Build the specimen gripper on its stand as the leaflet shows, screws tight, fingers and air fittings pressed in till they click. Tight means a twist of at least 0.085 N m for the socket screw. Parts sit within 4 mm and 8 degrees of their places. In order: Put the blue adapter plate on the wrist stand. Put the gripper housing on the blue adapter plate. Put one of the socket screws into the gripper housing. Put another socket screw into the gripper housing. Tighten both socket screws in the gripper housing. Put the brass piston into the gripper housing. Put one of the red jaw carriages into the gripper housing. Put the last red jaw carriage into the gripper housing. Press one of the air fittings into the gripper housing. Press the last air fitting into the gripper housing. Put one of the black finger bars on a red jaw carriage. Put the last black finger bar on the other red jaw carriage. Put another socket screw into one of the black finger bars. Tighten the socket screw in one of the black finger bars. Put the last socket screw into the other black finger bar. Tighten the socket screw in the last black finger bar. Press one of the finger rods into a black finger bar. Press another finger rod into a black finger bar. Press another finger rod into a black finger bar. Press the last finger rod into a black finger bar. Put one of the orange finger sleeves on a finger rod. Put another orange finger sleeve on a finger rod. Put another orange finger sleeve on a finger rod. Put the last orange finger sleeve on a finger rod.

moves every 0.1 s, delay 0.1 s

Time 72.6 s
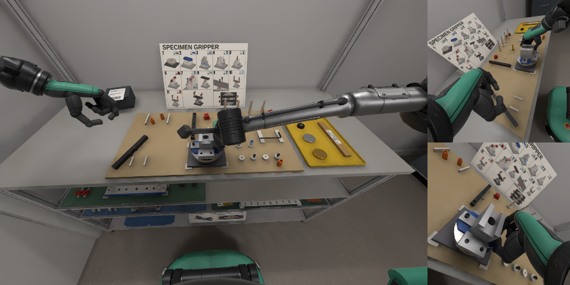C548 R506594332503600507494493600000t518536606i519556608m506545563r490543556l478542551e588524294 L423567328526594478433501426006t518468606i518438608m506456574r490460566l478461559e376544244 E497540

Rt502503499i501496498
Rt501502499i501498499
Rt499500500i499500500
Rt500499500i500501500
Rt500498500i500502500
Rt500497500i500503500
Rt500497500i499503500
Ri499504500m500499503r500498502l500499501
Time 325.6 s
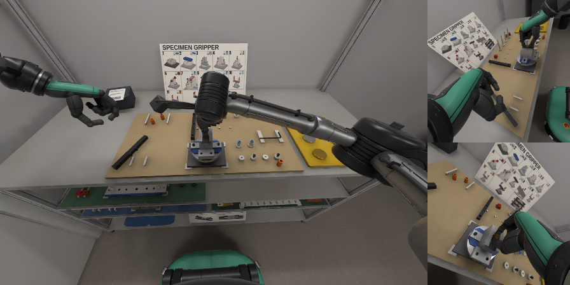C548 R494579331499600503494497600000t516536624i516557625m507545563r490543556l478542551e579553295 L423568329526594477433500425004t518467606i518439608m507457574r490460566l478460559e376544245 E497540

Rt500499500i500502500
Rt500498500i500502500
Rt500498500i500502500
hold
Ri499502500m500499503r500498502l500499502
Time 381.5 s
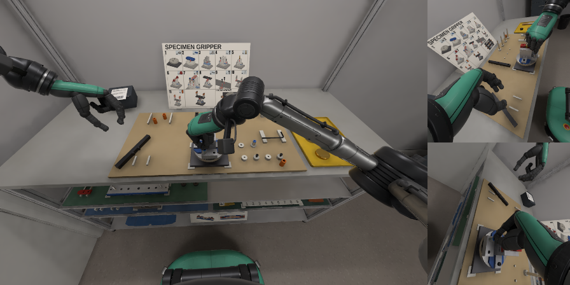C548 R492583320503599515404499528000t511543624i517549625m507545563r490543556l478542551e590564285 L426568329526594477433500426026t515474624i524433626m506432625r490460566l479461559e377547246 E497540

R502492501499500499500
R503481502499501499500t507525488i505476487m500499502r500500501l500499501
R506469503499503501500t506504497i501496496m500498507r500499504l501497503 L500500500
R512467505498507502500t506480504i496524505m500497508r500498508l501498507
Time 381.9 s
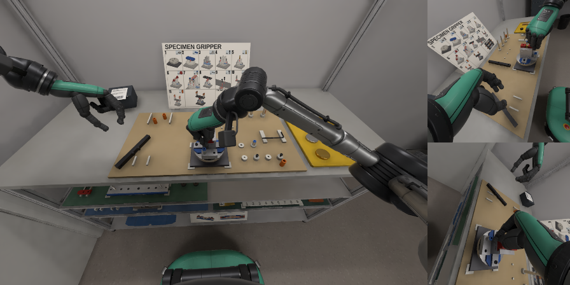C548 R493577320504599514404500529000t509552620i519537620m507545563r490543557l478541551e590562286 L426568329526594477433500426026t515474624i524433626m506432625r490460566l479461559e377547246 E497540

R523478511496516503500t506478505i496526506m500499509r500499505l501499505
R533491517493525505500t506479505
R540499520492528506500i497518505m500501503r500500502l500500502
R541500521493529506500r500499503
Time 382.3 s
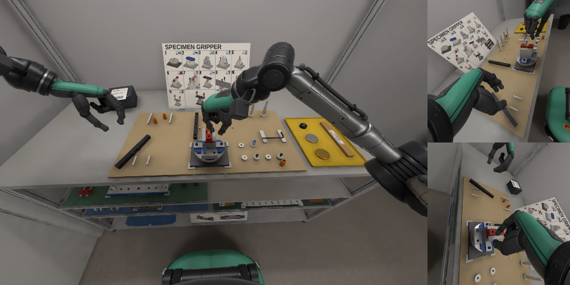C548 R504570325500600506416497554005t514532624i516561625m507543573r490541563l479539557e595559284 L426568329526594477433500426026t515474624i524433626m506432625r490460566l479461559e377547246 E497540

R540501520493529506500r500500502l500500502
R540503519493529506500r500500501
R539509519494528506500
R537516518495527506500e518498480
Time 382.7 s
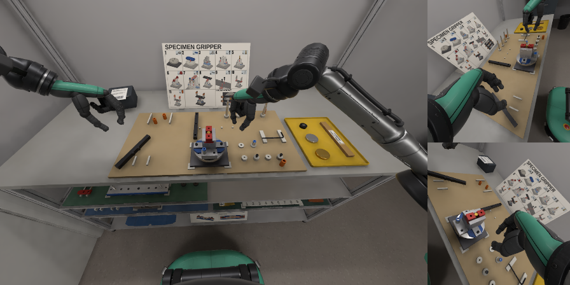C548 R521571334490599497447498585009t515529624i515564625m507544574r490541566l479539559e605559276 L426568329526594477433500426026t515474624i524433626m506432625r490460566l479461559e377547246 E497540

R534527516496524506500e518500477
R532536514498521506500
R529541512499519505500
R525540511499517505500
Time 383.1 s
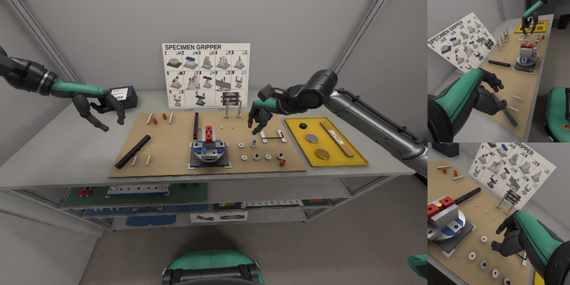C548 R535583341479598496479499598009t515529624i515564625m507544574r490541566l479539559e612559266 L426568329526594477433500426026t515474624i524433626m506432625r490460566l479461559e377547246 E497540

R517533508499512503500
R509523504500507502500
R504511501
hold
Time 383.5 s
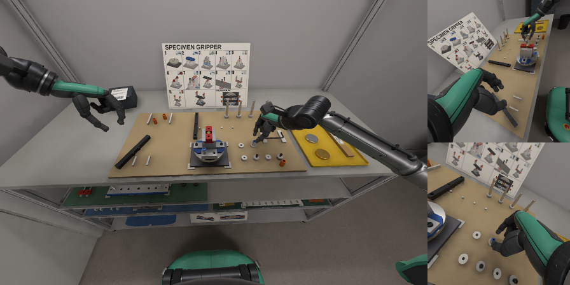C548 R541596344474596499495500600009t515529624i515564625m507544574r490541566l479539559e615562260 L426568329526594477433500426026t515474624i524433626m506432625r490460566l479461559e377547246 E497540

R500500500
hold
R499501500
R499505499
R499510498
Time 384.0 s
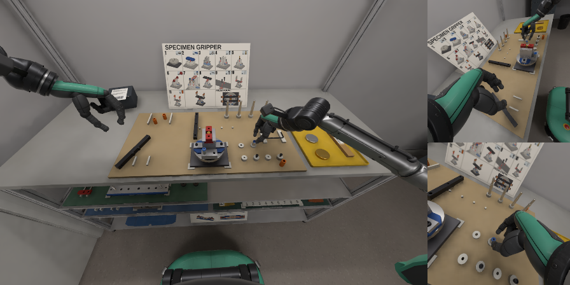C548 R541596344474596499495499600009t515529624i515564625m507544574r490541566l479539559e615562259 L426568329526594477433500426026t515474624i524433626m506432625r490460566l479461559e377547246 E497540

R499513499
R499512499
hold
R500501500
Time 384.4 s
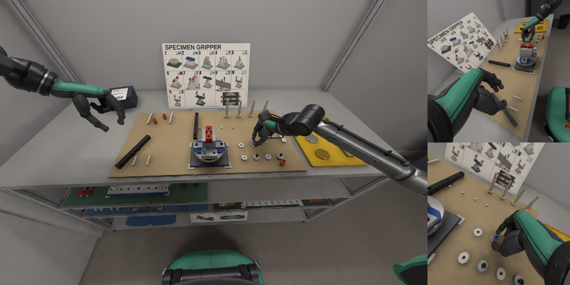C548 R541601344474596499495500600009t515529624i515564625m507544574r490541566l479539559e615563259 L426568329526594477433500426026t515474624i524433626m506432625r490460566l479461559e377547246 E497540

R500500500
Rt500505500i500495500
hold
Rt500505500i500495500
Rt500504500i501495500
